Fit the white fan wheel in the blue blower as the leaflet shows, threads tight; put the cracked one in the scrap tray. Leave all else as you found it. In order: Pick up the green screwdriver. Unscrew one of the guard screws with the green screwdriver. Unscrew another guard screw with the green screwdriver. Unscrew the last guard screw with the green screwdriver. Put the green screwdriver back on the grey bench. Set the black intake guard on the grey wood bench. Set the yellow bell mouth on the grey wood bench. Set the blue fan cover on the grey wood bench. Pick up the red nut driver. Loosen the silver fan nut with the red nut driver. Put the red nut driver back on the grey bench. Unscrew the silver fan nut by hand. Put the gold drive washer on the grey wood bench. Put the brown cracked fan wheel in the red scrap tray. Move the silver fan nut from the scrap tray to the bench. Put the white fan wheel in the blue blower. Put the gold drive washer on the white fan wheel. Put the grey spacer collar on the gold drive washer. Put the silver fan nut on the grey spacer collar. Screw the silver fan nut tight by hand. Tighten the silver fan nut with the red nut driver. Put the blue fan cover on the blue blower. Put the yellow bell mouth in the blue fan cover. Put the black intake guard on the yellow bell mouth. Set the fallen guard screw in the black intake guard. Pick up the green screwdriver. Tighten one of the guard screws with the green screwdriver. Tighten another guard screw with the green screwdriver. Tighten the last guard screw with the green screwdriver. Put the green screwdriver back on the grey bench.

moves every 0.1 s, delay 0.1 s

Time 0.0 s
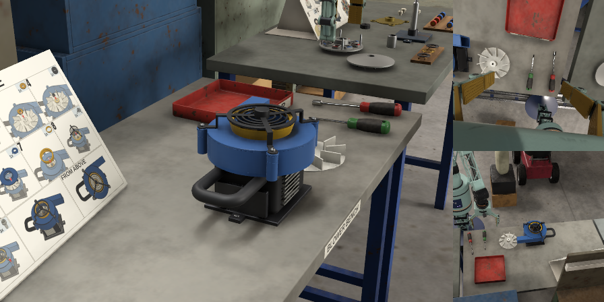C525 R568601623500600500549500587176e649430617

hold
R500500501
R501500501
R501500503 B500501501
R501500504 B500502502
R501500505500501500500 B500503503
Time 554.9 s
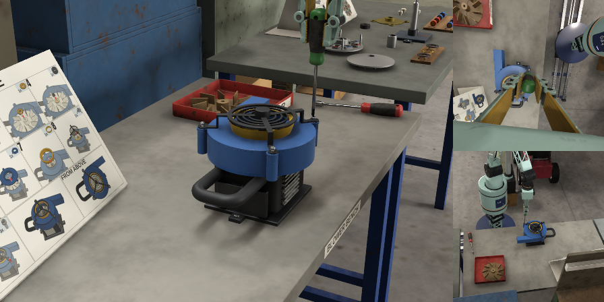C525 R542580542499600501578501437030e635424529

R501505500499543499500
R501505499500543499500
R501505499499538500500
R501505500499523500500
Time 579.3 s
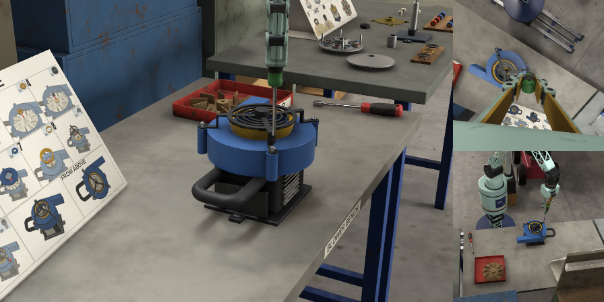C525 R520578504500600500489500401030e619430515

hold
hold
hold
R500500500500499500500
hold
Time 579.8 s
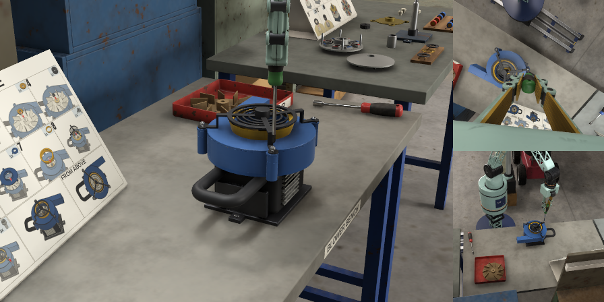C525 R520578504500600500488500401030e619430515

hold
R500502501
R499505501
R499506501
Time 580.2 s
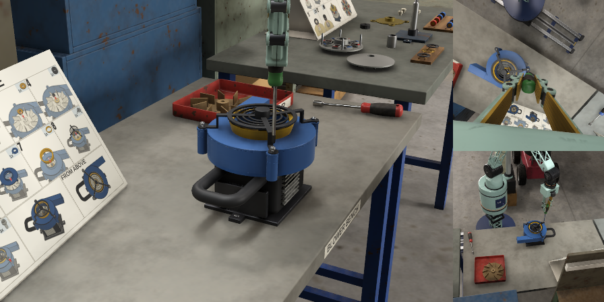C525 R520579505500600500489500401030e619430515

R500505500501500499500
R500505500
R500505499500503500500
R500504500500517500500
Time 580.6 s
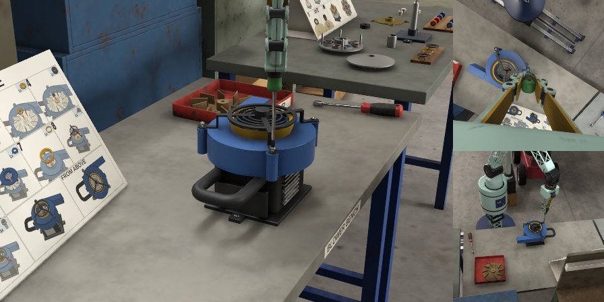C525 R519581505500600500489500401030e617431515

R500503500500533500500
R499503500500541500500
R500503500500543500500
R500503500500543500500
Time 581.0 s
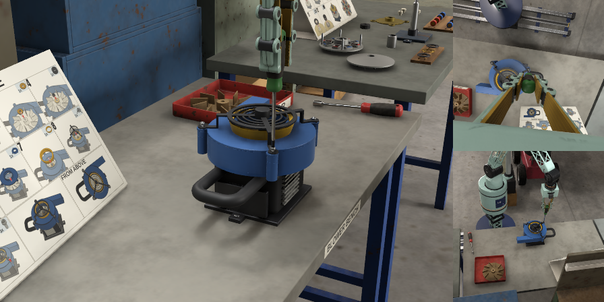C525 R519581505500600500446500416030e617431515

R500503501500543500500
R500503501500544500500
R500503501500543500500
R500503500500543500500
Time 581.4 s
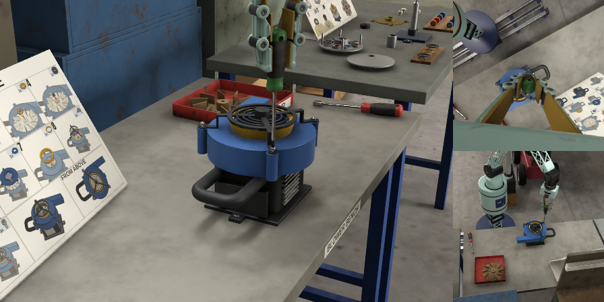C525 R519581505500600500407500464030e618431515

R500503500500543499500
R500503500501543499500
R500503500500543499500
R500503500500543500500
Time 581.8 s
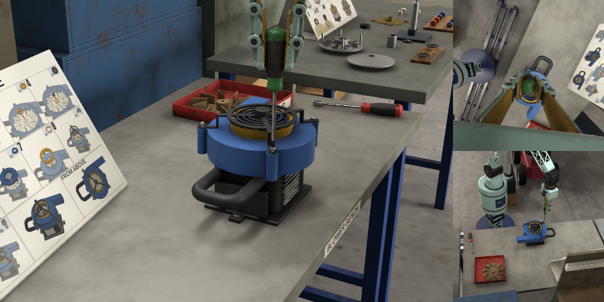C525 R519581505500600500403500525030e617431515

R501503501500543500500
R500503500500543500500
R500503500500543499500
R500503500500543499500
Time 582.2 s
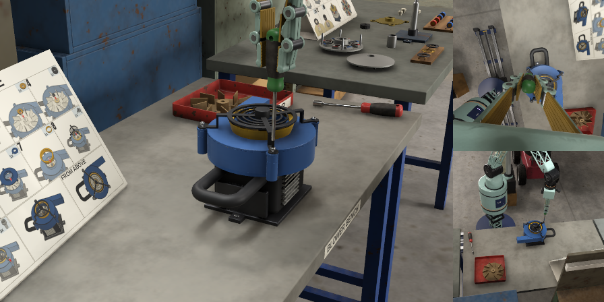C525 R519581505500600500436500577030e618431515

R501503500500543500500
R501503500500543500500
R500503500500544500500
R500503500500543499500
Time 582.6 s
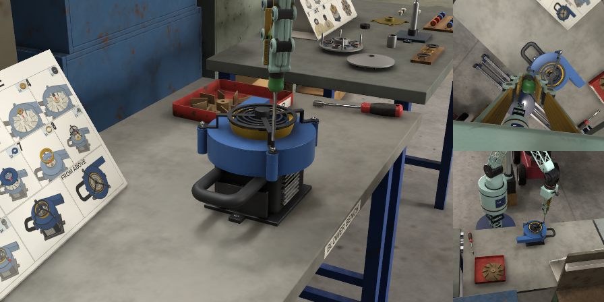C525 R520581505499600500492500600030e618431515

R500503500500543500500
R501503500500543500500
R500503500500543500500
R500503500500543500500
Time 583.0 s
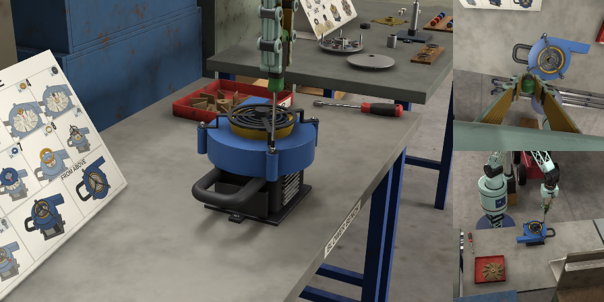C525 R520581505500600500552500585030e618431515

R500502500500543500500
R500503500500543500500
R500503500499543500500
R500503500500543500500
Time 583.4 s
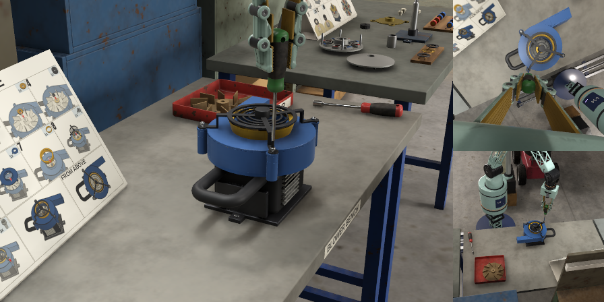C525 R520581505500600501592500539030e617431515

R500503500500543500500
R500502500500543500500
R500502500500543500500
R500502500500544500500
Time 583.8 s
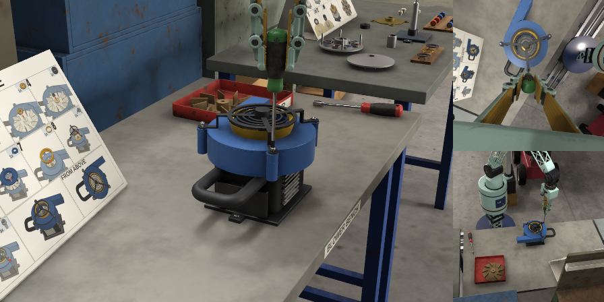C525 R520581505500600500598500479030e617431515

R500502500500543500500
R500502500500543500500
R500502500500543500500
R500502500500543500500
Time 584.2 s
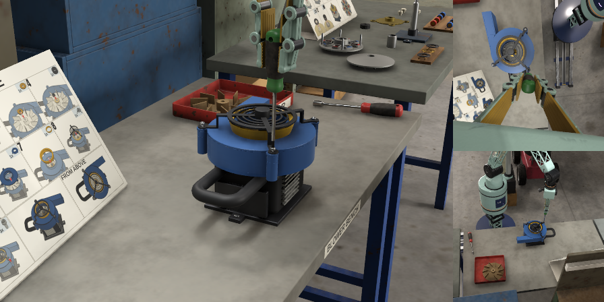C525 R520581505500600500567500426030e617431515

R500502500500537500500
R500502500500521500500
hold
hold
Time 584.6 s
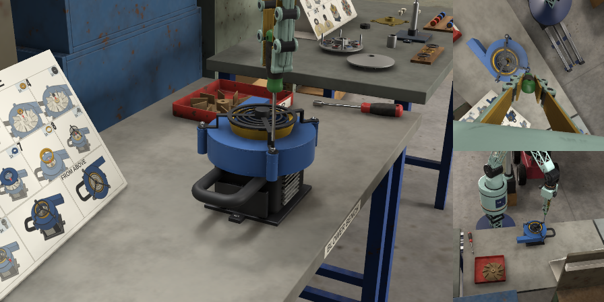C525 R519581505500600500531500405030e617431515

hold
R500497500
R500493500500497500500
R500492500500483500500
